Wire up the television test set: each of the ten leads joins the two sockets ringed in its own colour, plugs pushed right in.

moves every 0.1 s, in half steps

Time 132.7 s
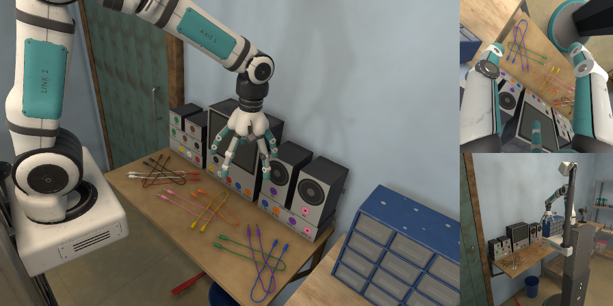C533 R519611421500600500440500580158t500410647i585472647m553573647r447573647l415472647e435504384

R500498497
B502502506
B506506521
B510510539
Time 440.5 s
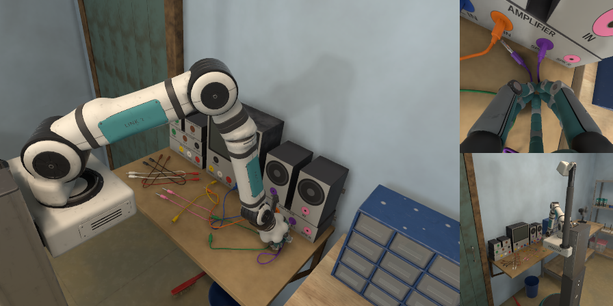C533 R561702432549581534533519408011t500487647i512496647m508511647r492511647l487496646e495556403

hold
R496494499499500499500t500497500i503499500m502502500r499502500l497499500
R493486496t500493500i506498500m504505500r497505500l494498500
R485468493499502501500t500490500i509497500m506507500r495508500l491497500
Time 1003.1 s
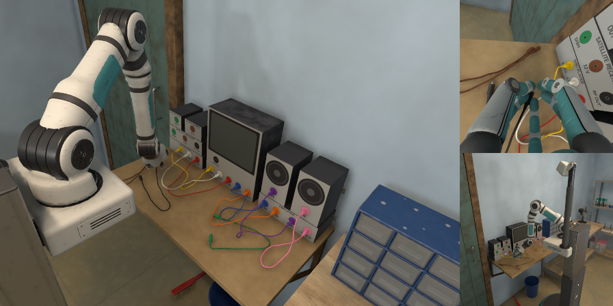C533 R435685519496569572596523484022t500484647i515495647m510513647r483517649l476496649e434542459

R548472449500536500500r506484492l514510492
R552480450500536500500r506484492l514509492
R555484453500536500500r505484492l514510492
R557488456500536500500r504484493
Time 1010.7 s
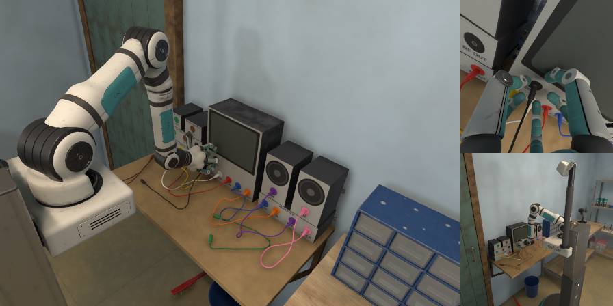C533 R493680516562542566560528425042t500471647i534489647m517523647r483523647l473491646e448553460

R503518500i500499502
R503514500t500502500i500500501m499499500r501498500l501500500
R503510500t500503500i495501499m498498500l503501500
Rt500504500i493502499m497496500r502497500l504501500
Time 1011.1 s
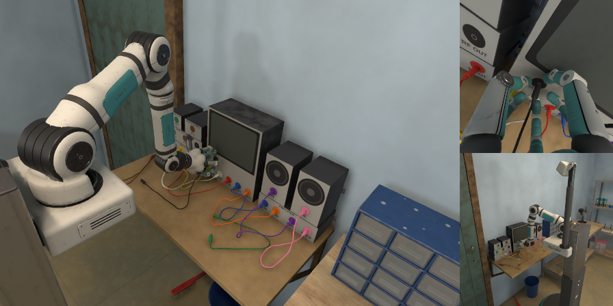C533 R493684516562542566560528425038t500474647i530490647m516522647r484522647l474492646e448556462

R501502499t500504500i493502499m497496500r503496500l504501500
R501500499t500503500i494502499l504501500
Ri495502500
Rt500506498i492503497m495493497r505493497l507503497
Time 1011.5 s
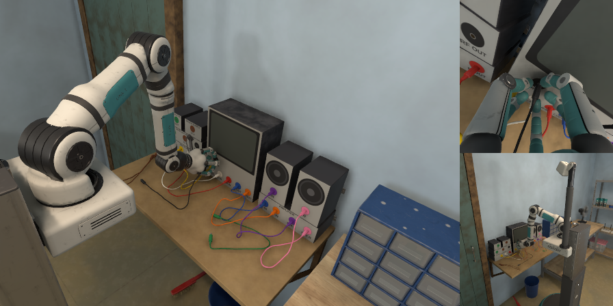C533 R493684517562542566560528425030t500477646i523492647m514519647r487518647l478493646e448557462

Rt500501500i499500500m499499500r501499500l501500500
Rt500503500i498501500m498497500r502497500l503501500
Rt500503501i498501501m499498501r502498501
Ri497501501m498497501l503501501
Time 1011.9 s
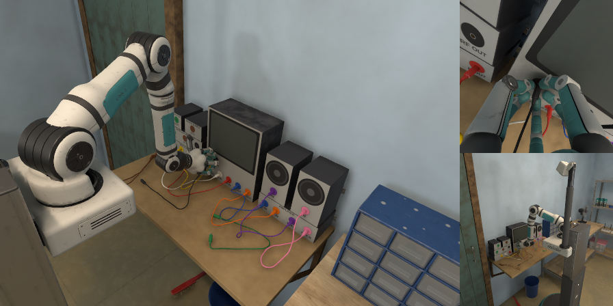C533 R493684517562542566560528425021t500482646i520494646m511515646r489515647l482494646e448556462

Rt500504500i496501500m497497500r503496500l503501500
Rt500505500i496501500m497496500r503496500l504501500
Rt500505500i495501500m497496500r502497500l505502500
Rt500505500i495501500m497496500r500500499
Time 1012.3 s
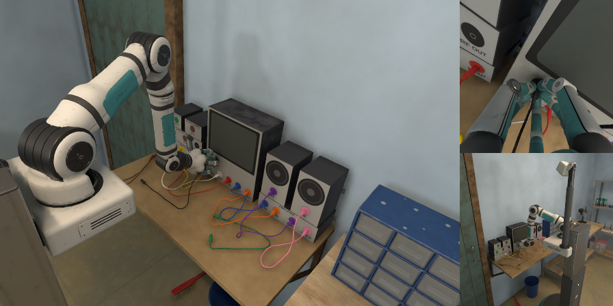C533 R493684517562542566560528425012t500487647i515495647m508511647r491512647l485495647e448556462

Rt500505500i495502500m497495500l505502500
Rt500499500i495502500m500499500l500500499
Rt500505497i493502496m495493495r505493496l508502496
Rt500515490i481506486m487481484r513481487l521506486
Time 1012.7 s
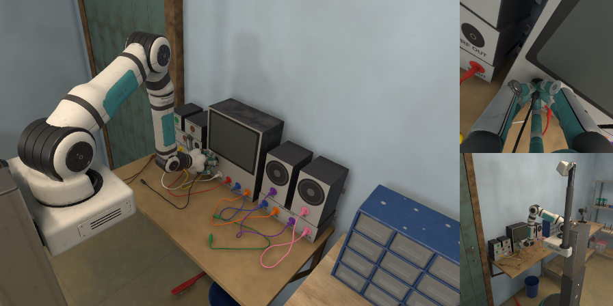C533 R493684517562542566560528425010t500488647i512496647m507510647r492512646l487496647e448556462

Rt500520487i476508481m484477480r516478482l527509481
Rr515480484l525509482
Rt500520487i475508481m483477480r515479483l526509481
Rt500522485i473509478m481475476r516477479l528510477
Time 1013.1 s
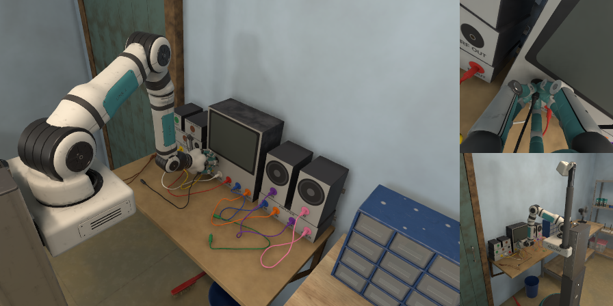C533 R494684517562542566560528425008t500489646i511496646m507509646r493510645l488496646e448556462

Rt500524483i470510474m480473472r518474476l531510474
Rt500525482i469510473m479472471r519473475l532511473
hold
R500500497r518474475
R503498500
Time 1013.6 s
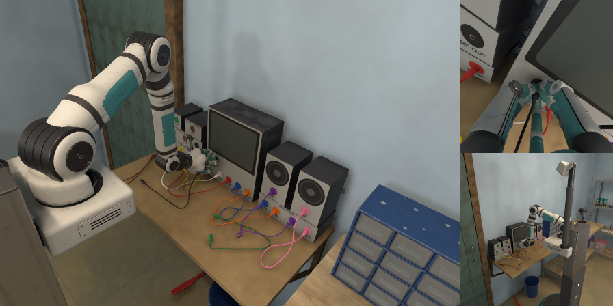C533 R494684517562542566560528425007t500489646i511496646m506509646r493510645l489496646e448556462

R507498504
R511498509
R515498513
R518498516
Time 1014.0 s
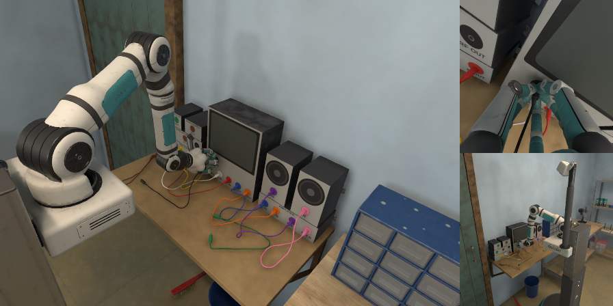C533 R494683517562542566560528425007t500489646i511496645m506509646r493510645l488496646e449556461

R519498517
R517498514r519473474l532510473
hold
hold
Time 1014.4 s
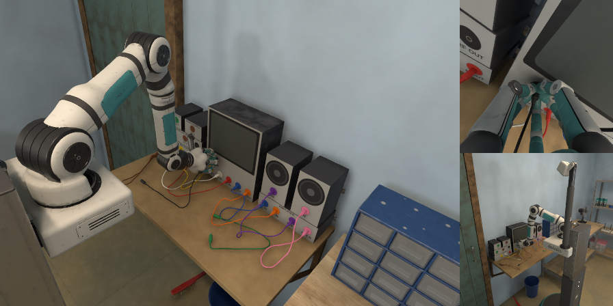C533 R495683518562543566560528425007t500490646i510496645m506509646r493510645l488497646e449557461

R513498510
R510498507t500519488i476508482m484477480r515479482l526508481
R507498504t500507497i491503495m494492495r506492495l510503495
R506498503t500499500i501500500m499500500r500500501l500501500
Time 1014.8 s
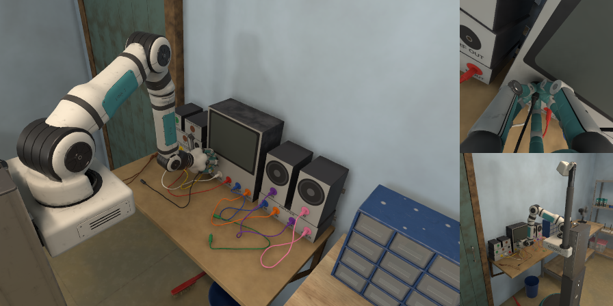C533 R495683518562543566560528425009t500489646i511496646m506510646r492511646l487496646e449556461

R504498501m500501500r499500500l499500500
R504498501r500500499
R501498499t500500499i500500499m500500499l500500499
Rt500497499i503499500m502502499r499502499l498499499
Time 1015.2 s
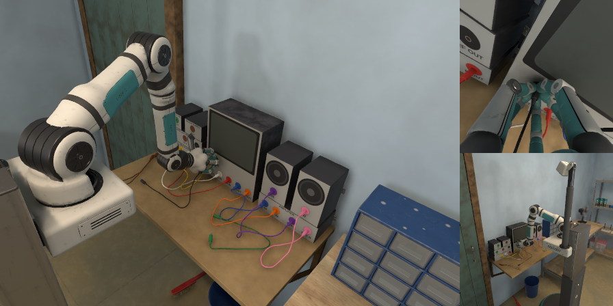C533 R495684518562542566560528425012t500487646i512496645m507511646r491512646l485496647e449556461

R499494496t500492499i508497500m505506499r496506499l494498499
R496490493t500487500i513496501m509510500r493510500l489496500
R493486490t500488501i513496502m508510501r493510501l489496501
R492482489r496506501l493497501
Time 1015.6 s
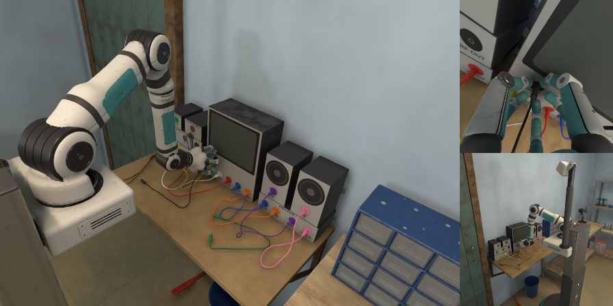C533 R494682517562542566560528425036t500474646i524492646m515521646r484521646l475492646e448555461

R489472486499500501500
R485462481497500503500t500501500i499500500m500499500r500499500l501500500
R475456480494500506500t500503499i496502498m498496498r502498499l504501498
R466456482491500508500t500509496i487504494m492489494r507491495l513504494
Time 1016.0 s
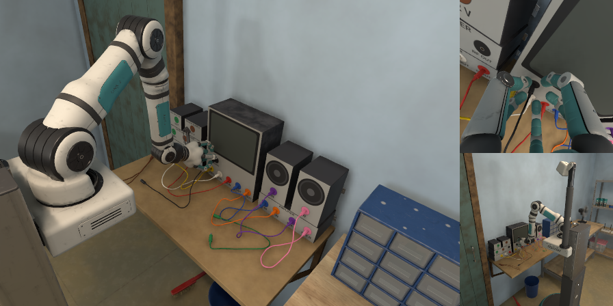C533 R489674513561547564559527424035t500475646i524492646m515520646r485521646l476492646e445546457

R468464487488500511500t500500501i499500500m500500501r501499500l500500501
R476476490488500511500t500503499i495502498m497496498r503495498l505502498
R487488496493500507500t500496502i506498503m504505503r497504503l494498503
hold
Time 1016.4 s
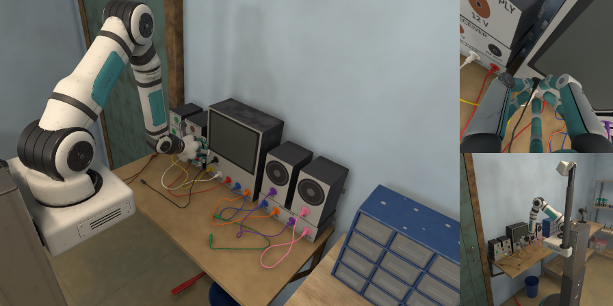C533 R485670512557555561558526423030t500476646i521493645m513518645r487518645l479493645e440536452

R500498497
hold
hold
hold
R499500496500498500500t500503500i497501500m498498500r502498500l503501500
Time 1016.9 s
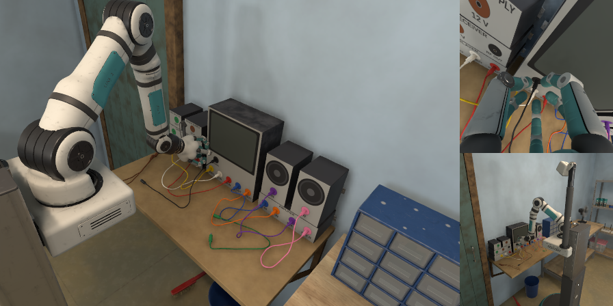C533 R485670512557555561558526423036t500474646i525492646m515521646r485521646l476492647e440536452

R496502496500492500500t500506500i494502500m496495500r504495500l505502500
R487504493499482501500t500509500i491503500m496494500r506492500
R478508488497472503500t500504500i496502500m497496500r503496500l505502500
R466514482497462503500t500504500i495502500m497496500r503496500l505502500
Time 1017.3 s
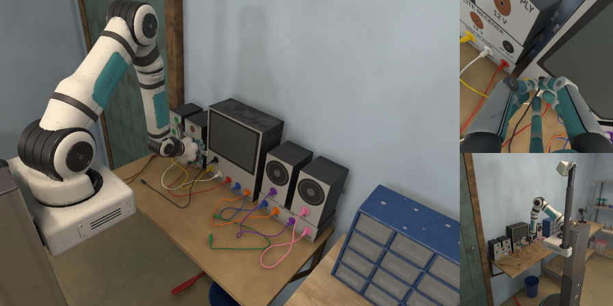C533 R480672511546556569570525433021t500482646i518494647m511515647r489515647l481494647e443536451

R457520481497454503500t500501499i499501499m499499499r501498499l501500499
R449522479496452504500t500507497i490503495m494492495r506491495l509503495
R448522478494452503500t500501500i499500500m499499500r501499500l502500500
R445522478494450503500t500504499i493502497m496494497r504494497l507502497
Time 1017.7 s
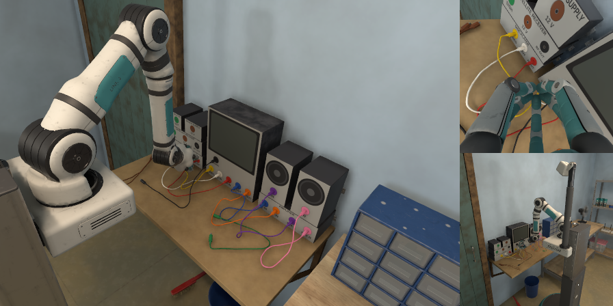C533 R469677507518560578589524460012t500486645i513496645m508511645r492510645l486495645e451538449

R445524478496450501500t500511493i483505489m490486489r510486489l517506489
R445524478494450500500t500499502i502499502m501502502r498502502l498500502
R444524479494450500500t500498501i502500501m501501501r499501501l498500501
R442526480494448500500l498500501
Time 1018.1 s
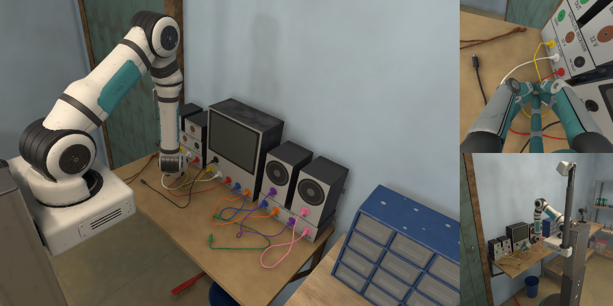C533 R455683503489563577597523495010t500486646i512496645m508510645r493510645l488496645e457541448

R442528480494448500500t500498501i503499502m502502502r498503502l497499502
R445526481494450500500r498503502
R445528481493450498500
R447530482494448497500
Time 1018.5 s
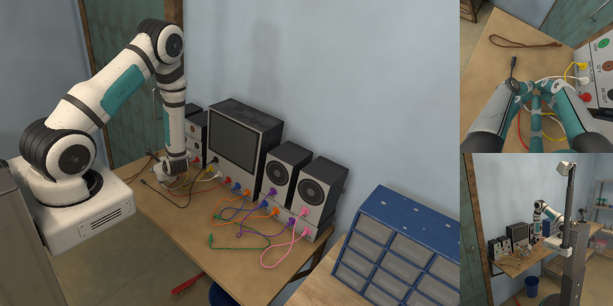C533 R442690498462567564592522531015t500484647i514495647m509512647r491512647l485495647e459546449

R451532483496450499500i501500500
R462528487496460499500
R475524488497470497500
R485516493499480499500
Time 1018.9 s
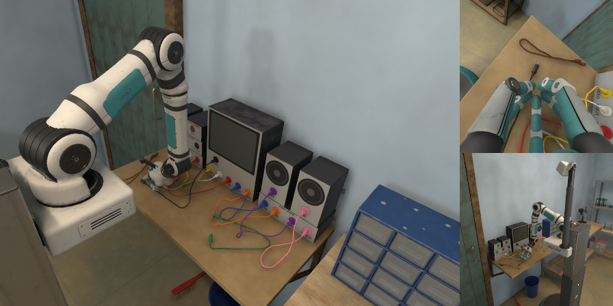C533 R434696496448569550581522555015t500484647i515495647m509512647r491512647l485495647e459551453

R494508497500490500500
R499502499
hold
R500498497500500500500
hold
